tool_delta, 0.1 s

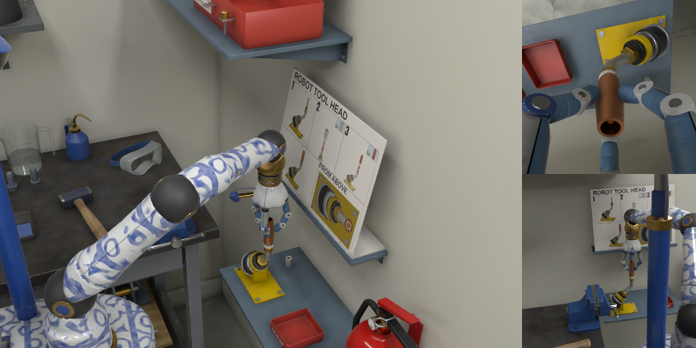R 32 973 1271, 0 100 2, 29 -2 96, 21, tips 0 -18 146, 17 9 146, -15 10 146. Camera 1212, 1 54 84, 100 -1 0

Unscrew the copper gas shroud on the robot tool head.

R499500500500500443485t500516492i481489488m518488489
